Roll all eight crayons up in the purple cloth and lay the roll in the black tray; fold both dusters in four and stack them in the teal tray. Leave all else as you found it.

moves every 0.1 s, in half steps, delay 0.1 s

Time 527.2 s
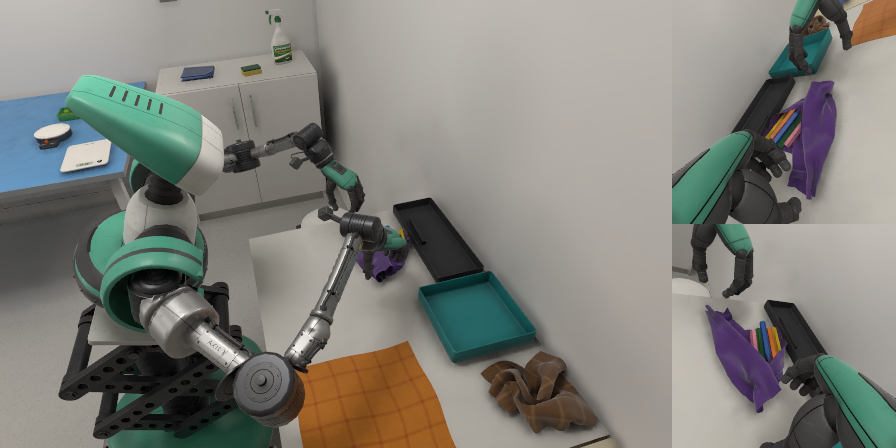C539 R516677432497600503558499582070t515505624i521590625m504589625r487587621l473578609e465652339 L496680492498600495412500547029t515473624i521429625m504428625r487428621l473426609e417669554

R502500490497468495500t500511500i500488500m500489500r500495500 L520512501503532497500i500497501
R502500490497468495500t501506500i500497500m500498500r500498500l500502500e502496500 L518512500503532497500
R504500491499468498500t500499500i500499500m500499500r500498500l500501500 L516512500504532499500e516498492
R508500492499466498500t500499500i500499500l500500499 L515514499502532499500
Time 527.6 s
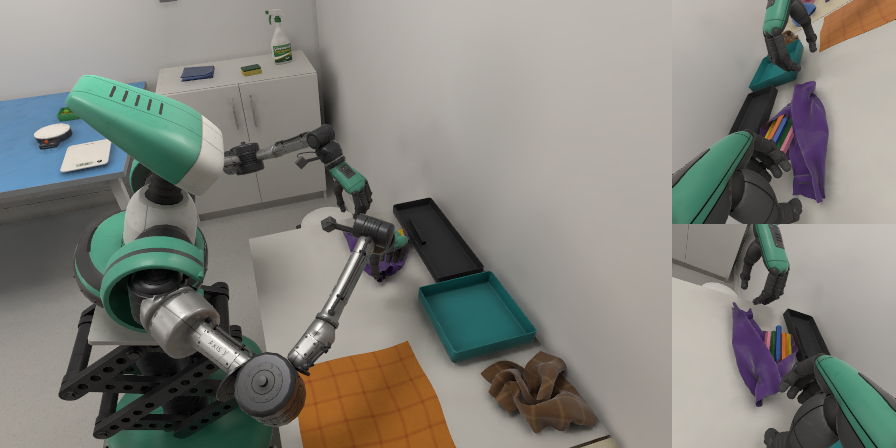C539 R517677430500600501536500593043t515518624i521576625m504576625r487577621l473577609e466652340 L501682492500600499426501567034t515477624i521429625m504429625r487428621l473426609e421670551

R508500492500464500500t501510498i500493499m500496499l500499500 L515516499500534498500
R508502494500464500500t500502500i500498500m500498500 L511522498500536500500
R510504494500464500500t500506500i500497500m500498500 L511522498500536500500
R510504494500464500500t499497501i500502501 L511520496500536500500
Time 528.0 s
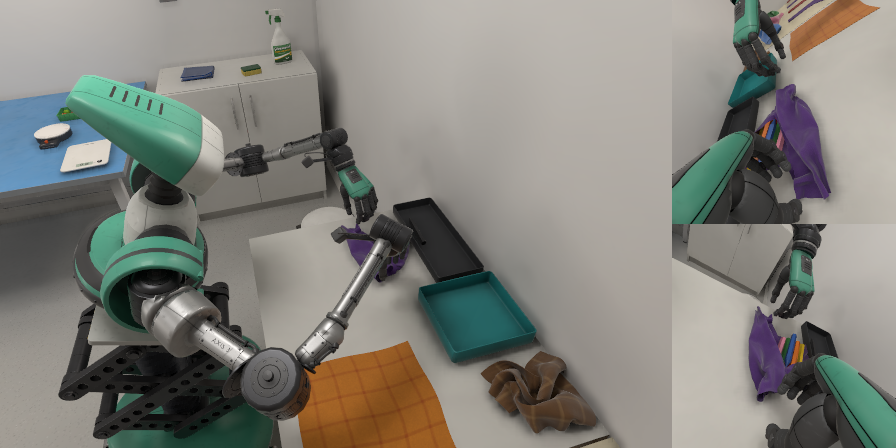C539 R518677428500600500510500599036t516522623i521573625m504575625r487575621l473577609e468653343 L504686492500600500446500584034t515477624i521428625m504429625r487428621l473426609e425671548

R507502496500466500500 L511518496500534500500
R503500497500480500500t500497500i500501500 L507512497500522500500
R500500498
hold
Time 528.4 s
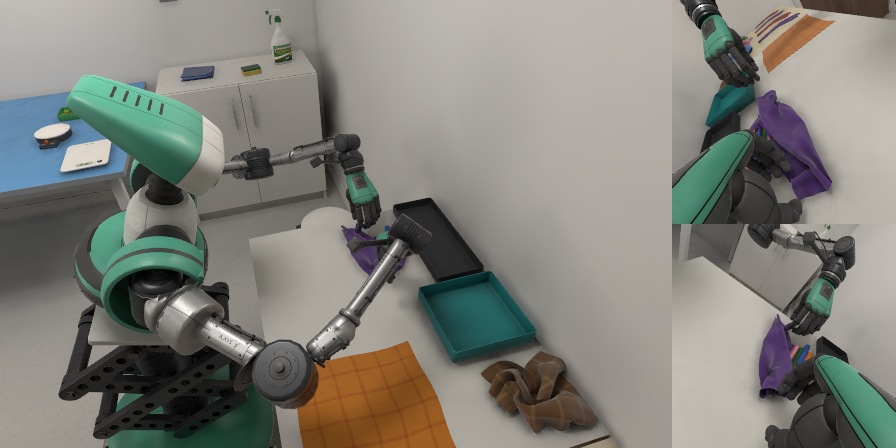C539 R520678427500600501488499599039t515520624i521574626m504574625r487575621l473577609e471654347 L506690491500600500466500594034t515477624i521428625m504429625r487428621l473426609e429671544

R498498500500500500500
R500500500
hold
hold
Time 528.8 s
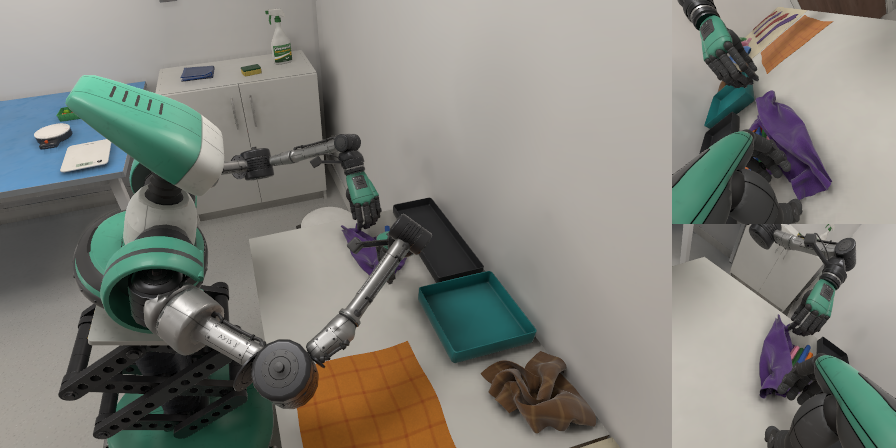C539 R520678427500600501487499599040t515519624i521574625m504574625r487575621l473577609e471654347 L506690491500600500467500595034t515477624i521428625m504429625r487428621l473426609e429671544

L500506500
L500514500
L500518500
L502518500
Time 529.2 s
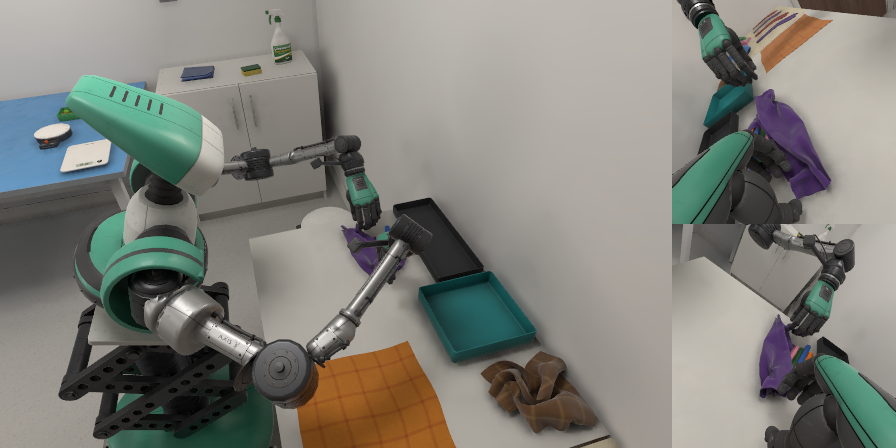C539 R520678427500600501487499599040t515519624i521574625m504574625r487575621l473577609e471654347 L506691491500600500467500594034t515477624i521428625m504429625r487428621l473426609e429672544

L502518500
L500516500
L500510500
hold
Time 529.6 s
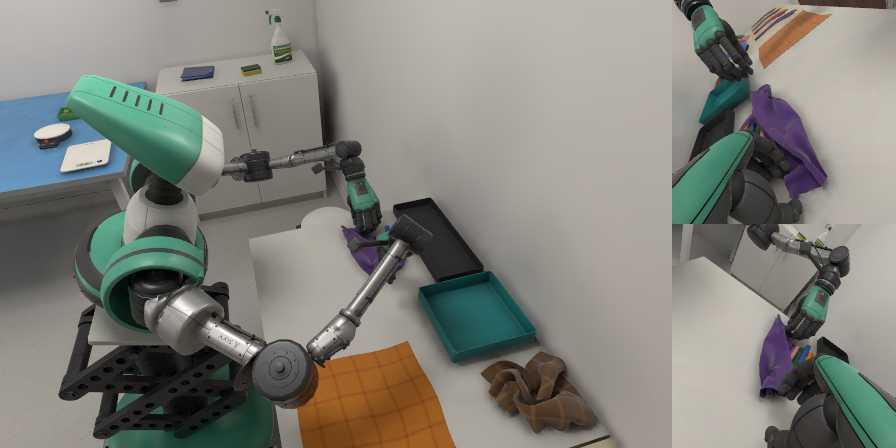C539 R520678427500600501487499599040t515519624i521574625m504574625r487575621l473577609e471654347 L506695491500600500467500594034t515477624i521429625m504429625r487428621l473426609e428674544

hold
hold
L500504498t500497500r500504500l500504500
Lt500491499i500504500m500502500r500506500l500506500
L500502498t500496500m500504500r500504500l500504500
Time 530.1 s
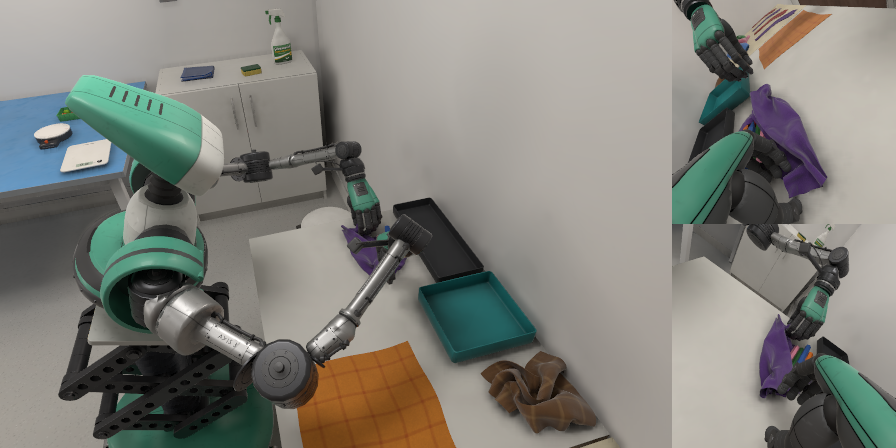C539 R520678427500600501487499599040t515519624i521574625m504574625r487575621l473577609e471654347 L507695491500600499467501594032t515477624i521429625m504429625r487430621l473428609e428674544

L500502498t500491498i500504499m500502499r500503500l500503500
L500504498t501483495i500509498m500505499r500503500l500503500
L499502498t503474490i499514496m500507498r500503500
L499502496l500502500
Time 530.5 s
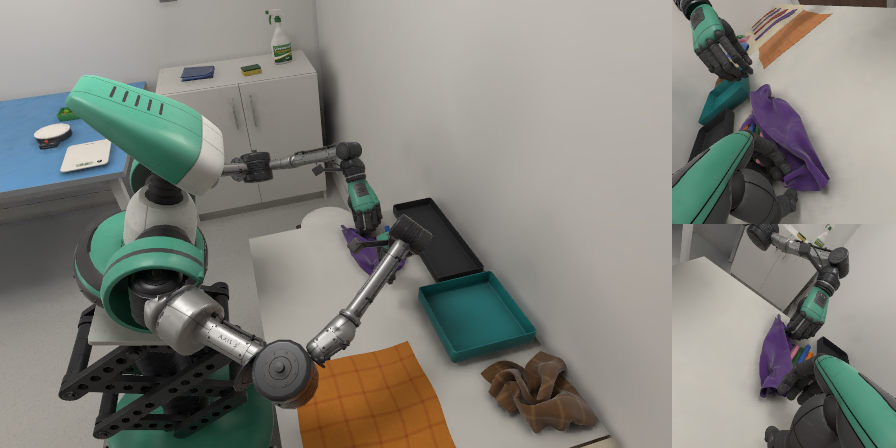C539 R520678427500600501487499599040t515519624i521574625m504574625r487575621l473577609e471654347 L507696490500600500467500594011t516461621i521437624m504434624r488435621l473433609e428674544

L501500496t501488495i500508498m500505499r500503500l500503500
Lt501491497i500508498m500504499r500503500l500503500
L500500498t501491497i500509498r500503500l500503500
L501500496t501490496i499510497m500503500r500503500l500503500
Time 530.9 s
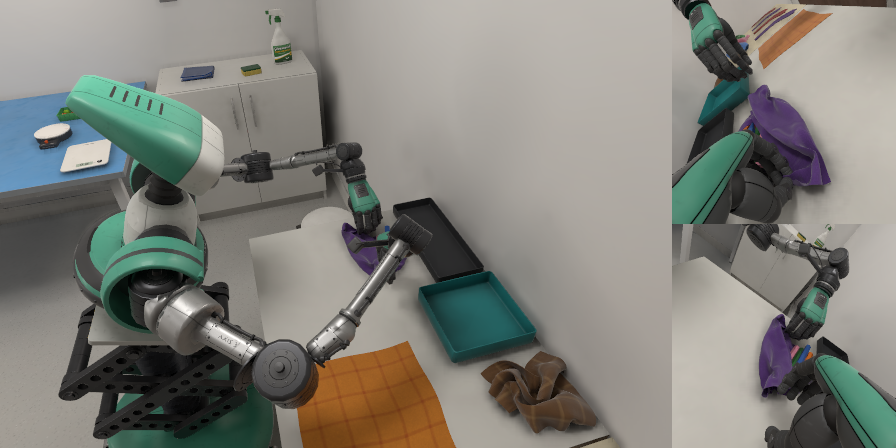C539 R520678427500600501487499599040t515519624i521574625m504574625r487575621l473577609e471654347 L507696490500600500467500594000t517452619i521440624m504441623r488439621l473436609e429674543

Lt501489496i499511497m500503500r500503500l500503500
L500502498t501489495m500503500r500503500l500503500
L500502498t501488495i500512496r500503500l500503500
L500502498t502487494i500513496m500502500
